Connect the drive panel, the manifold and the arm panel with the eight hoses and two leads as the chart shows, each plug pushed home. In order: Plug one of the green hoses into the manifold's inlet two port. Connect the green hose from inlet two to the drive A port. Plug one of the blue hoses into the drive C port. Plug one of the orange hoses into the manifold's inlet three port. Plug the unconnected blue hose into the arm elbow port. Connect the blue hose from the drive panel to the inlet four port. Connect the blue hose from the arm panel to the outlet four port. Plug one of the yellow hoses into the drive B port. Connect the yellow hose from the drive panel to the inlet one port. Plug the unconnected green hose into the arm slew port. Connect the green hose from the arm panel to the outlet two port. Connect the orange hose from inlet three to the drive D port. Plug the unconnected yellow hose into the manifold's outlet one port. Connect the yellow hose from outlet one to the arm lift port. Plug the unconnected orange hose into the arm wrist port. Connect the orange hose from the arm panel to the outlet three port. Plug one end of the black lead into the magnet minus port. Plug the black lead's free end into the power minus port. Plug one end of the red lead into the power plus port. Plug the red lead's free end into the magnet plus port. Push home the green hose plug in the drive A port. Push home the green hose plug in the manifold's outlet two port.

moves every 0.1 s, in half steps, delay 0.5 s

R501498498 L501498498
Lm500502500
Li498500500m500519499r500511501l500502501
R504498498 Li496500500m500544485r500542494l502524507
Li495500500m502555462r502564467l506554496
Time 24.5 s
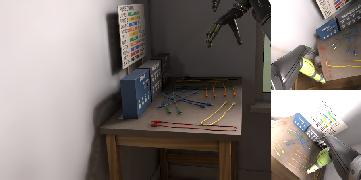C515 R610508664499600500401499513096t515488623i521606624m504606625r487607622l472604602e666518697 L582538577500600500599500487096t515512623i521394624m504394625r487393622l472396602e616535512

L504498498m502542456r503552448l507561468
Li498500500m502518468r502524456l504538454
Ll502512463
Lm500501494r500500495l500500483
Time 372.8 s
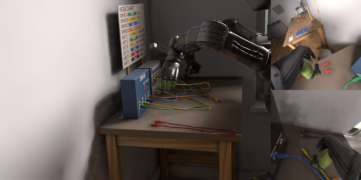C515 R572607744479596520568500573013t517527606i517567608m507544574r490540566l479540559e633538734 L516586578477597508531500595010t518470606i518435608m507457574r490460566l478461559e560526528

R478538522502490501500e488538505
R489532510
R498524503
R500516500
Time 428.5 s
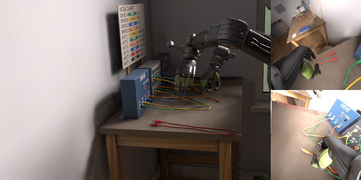C515 R587610649509598483411500455013t517527607i518567608m507543574r490540566l479539559e638542735 L535586584477597508531500595010t518470606i518435608m507457574r490460566l478461559e578526534

R502508501
hold
hold
hold
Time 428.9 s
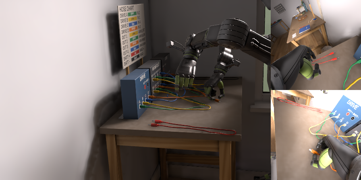C515 R590619644509598483410501456013t517527607i518567608m507543574r490540566l479539559e631549733 L535586584477597508531500595010t518470606i518435608m507457574r490460566l478461559e578526535

Rt500505500i500495500
hold
Ri500495500
Rt500502500i501495500
Ri501495500
R503498499t500498500i501495500
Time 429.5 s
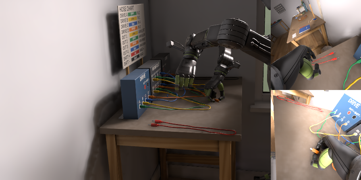C515 R590620644509598483410500456013t517527607i518567608m507543574r490540566l479539559e631551733 L535586584477597508531500595010t518470606i518435608m507457574r490460566l478461559e578526534

Rt500496500i500495500
Rt500502499i500498499
Rt501509496i501494496m500500498r500500498l500500498
Rt502516493i503490492m500500497r500500497
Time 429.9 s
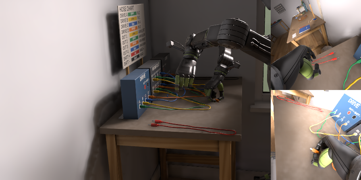C515 R590620644509598483410500456005t517532607i518561608m507543574r490540566l479539559e631551733 L535586584477597508531500595010t518470606i518435608m507457574r490460566l478461559e578526534

Rt502514493i503488492m500500497l501500497
Rt502514493i501486492m500500497r500500497
Rt502514493m500500497r500500497l501501498
Rm500500497l500500498
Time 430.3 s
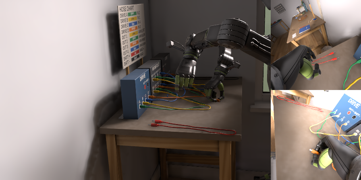C515 R590620644509598483410500456004t517530607i519556608m507543574r490540566l479539559e631551733 L535586584477597508531500595010t518470606i518435608m507457574r490460566l478461559e578526534

Ri503486491m500500497r500500497l500500498
hold
R502494501m500500497r500501497l500501498
R502490501
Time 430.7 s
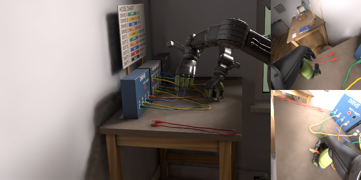C515 R590620644509598483410500456000t517535605i519556607m507543570r490540563l479539556e631551733 L535586584477597508531500595010t518470606i518435608m507457574r490460566l478461559e578526534

R502478501500502500500e504478500
R501462503500504500500m500501498r500501498l500501498e508468498
R497444510500512500500e516460500
R494426518500520500500e526452504
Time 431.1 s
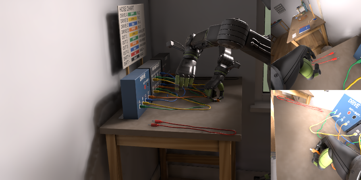C515 R590620644509598483410500456000t517535606i519556608m507543567r490540559l479540554e631551733 L535586584477597508531500595010t518470606i518435608m507457574r490460566l478461559e578526534

R492416525501528498500m500501499r499502499e532448505
R492416530501534498500e534448501
R490430536501540498500
R488450540501546498500
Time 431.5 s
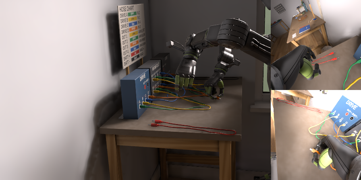C515 R590616644508598483410500457000t517535606i519556608m507544564r490541557l478541552e632547733 L535586584477597508531500595010t518470606i518435608m507457574r490460566l478461559e578526534

R486468543500550496500
R487482546500554496500
R486490547502556497500e501478491
R486492547501554498500e498478487
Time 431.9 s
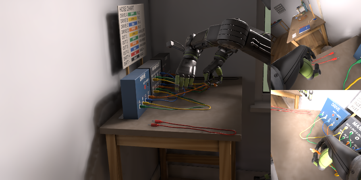C515 R588599649506598482403501476001t517535606i519556608m507545563r490543556l478541551e639536734 L535586584477597508531500595010t518470606i518435608m507457574r490460566l478461559e578526534

R487490546501554498500
R487490546501556498500
R487492546499556497500
R487492546499554497500
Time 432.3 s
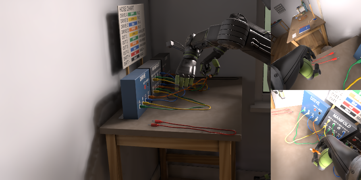C515 R585592658501598480401504513001t517535606i519556608m507545562r489543556l478541551e642531733 L535586584477597508531500595010t518470606i518435608m507457574r490460566l478461559e578526535

R487490546499554497500
R487490546499554497500e488484481
R487490546501556498500
R485490545501556498500
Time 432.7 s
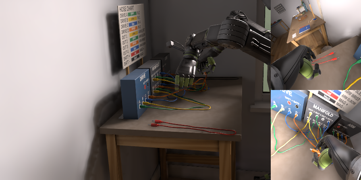C515 R581590668494598481415505552001t518535606i519556608m507545562r489543556l478541551e641527731 L535586584477597508531500595010t518470606i518435608m507457574r490460566l478461559e578526535

R484492546498554499500
R486492547498554499500
R486490547498554499500
R485490545500554500500
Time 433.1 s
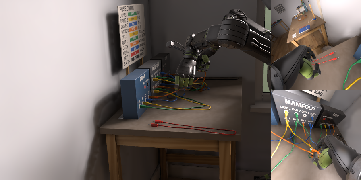C515 R578588679489598483443508582001t518535606i519556608m507545562r489543556l478541551e639525728 L535586584477597508531500595010t518470606i518435608m507457574r490460566l478461559e578526535

R486490543500554500500e485496486
R486492543497552501500i503485490e487498487
R489492535499542502500
R493494524500528500500
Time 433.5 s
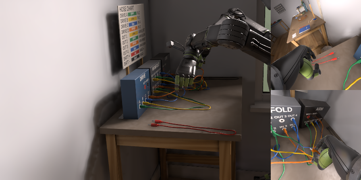C515 R574587689483598487482510598001t518535606i519556608m507545562r489543556l478541551e636524726 L535586584477597508531500595010t518470606i518435608m507457574r490460566l478461559e578526534

R497496512500516500500
R501498505
hold
hold
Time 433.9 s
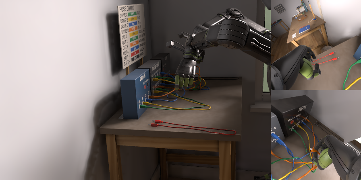C515 R570585699479598493522511597001t518535606i519556608m507545562r489543556l478541551e633524723 L535586584477597508531500595010t518470606i518435608m507457574r490460566l478461559e578526534

hold
B503504500
B509515500
B518529500
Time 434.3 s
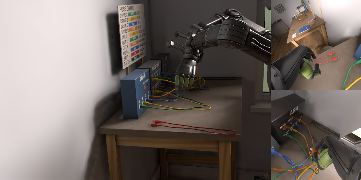C515 R569584702479598496536512592001t518535606i519556608m507545562r489543556l478541551e631524722 L535586584477597508531500595010t518470606i518435608m507457574r490460566l478461559e578526534

B524539500
B527543500
B526540499
B521532499
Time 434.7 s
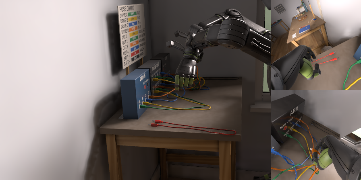C515 R568584702478598496536512593001t518535606i519556608m507545562r489543556l478541551e631524722 L534585583477597507531500595010t518470606i518435608m507457574r490460566l478461559e578526534

B512518500
hold
Rt501513494i503485489
hold
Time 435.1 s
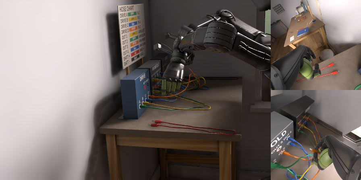C515 R552584688479598496536511593001t518535606i519556608m507545562r489543556l478541551e617524710 L518586570477597508531499595010t518470606i518435608m507457574r490460566l478461559e564526522

hold
hold
hold
hold
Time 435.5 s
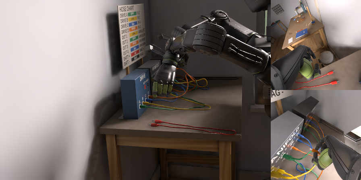C515 R546584684479598496536512593001t518535606i519556608m507545562r489543556l478541551e609524704 L512586566477597508531500595010t518470606i518435608m507457574r490460566l478461559e555525516

hold
hold
hold
R497512501
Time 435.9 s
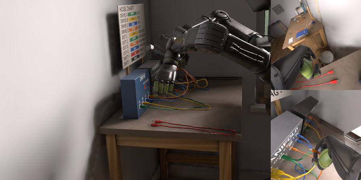C515 R546585684479598496536512593001t518535606i519556608m507545562r489543556l478541551e609524704 L512586566477597508531500595010t518470606i518435608m507457574r490460566l478461559e556526516

R492526502
R488536505
R486536504
R489526503
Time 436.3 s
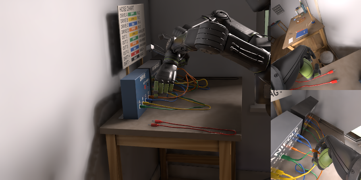C515 R546584684479598496536512593001t518535606i519556608m507545562r489543556l478541551e609524704 L512585566477597508531500595010t518470606i518435608m507457574r490460566l478461559e556526516

R494512503
hold
hold
hold
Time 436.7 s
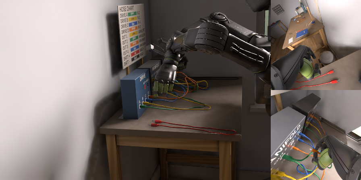C515 R544591685479598496536512593001t518535606i519556608m507545562r489543556l478541551e607527704 L512586566477597508531500595010t518470606i518435608m507457574r490460566l478461559e556526516

hold
hold
R486498504
R472498509500498500500
R460498513500496500500
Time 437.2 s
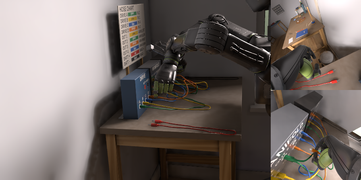C515 R543593685479598496536512593001t518535606i519556608m507545562r489543556l478541551e605529704 L512586566477597508531500595010t518470606i518435608m507457574r490460566l478461559e556526516

R456498516
R462498513
R471498510
R479498508
R485498505
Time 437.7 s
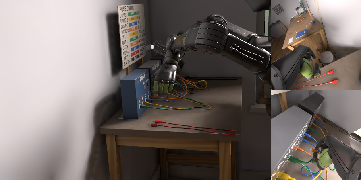C515 R538593686479598496535512593001t518535606i519556608m507545562r489543556l478541551e604529702 L512586566477597508531500595010t518470606i518435608m507457574r490460566l478461559e556526516

R489498503
R491498504
R494498503
R496498502
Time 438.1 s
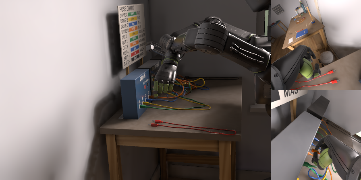C515 R530593689479598495534512593001t518535606i519556608m507545562r489543556l478541551e600531699 L512586566477597508531500595010t518470606i518435608m507457574r490460566l478461559e556526516

R496498502
hold
Rt503512495
hold
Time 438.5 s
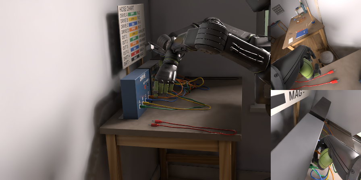C515 R528593690479598496534512593001t517535606i519556608m507545562r489543556l478541551e598532698 L512585566477597508531500595010t518470606i518435608m507457574r490460566l478461559e556526516

hold
R497498501
R495498501
R492498502
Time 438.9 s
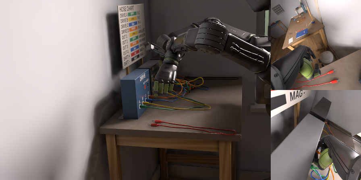C515 R527593690479598496534512593001t516535606i519556608m507545562r489543556l478541551e598532698 L512585566477597508531500595010t518470606i518435608m507457574r490460566l478461559e556526516

R492498502
R491498504
R489498503
hold
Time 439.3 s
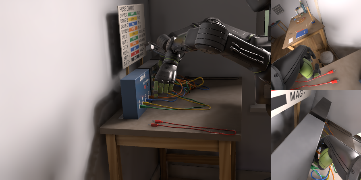C515 R527593690479598496534512593001t516535606i519556608m507545562r489543556l478541551e597533698 L512585566477597508531500595010t518470606i518435608m507457574r490460566l478461559e556526516

R495498501500498500500
hold
hold
Rt505512495
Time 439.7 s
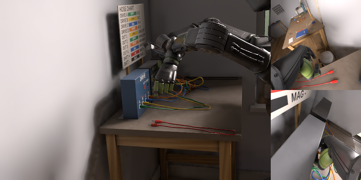C515 R526593691479598496534512593001t516535606i519556608m507545562r489543556l478541551e597533697 L513585566477597508531500595010t518470606i518435608m507457574r490460566l478461559e556526517

R495498501
hold
hold
hold
R500498500
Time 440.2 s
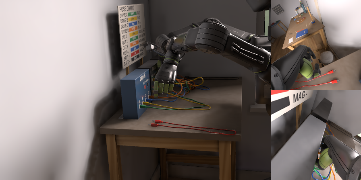C515 R526593691479598496534512593001t516535606i519556608m507545562r489543556l478541551e597533697 L513585566477597508531500595010t518470606i518435608m507457574r490460566l478461559e556526516

R505498499
R505498499
hold
hold
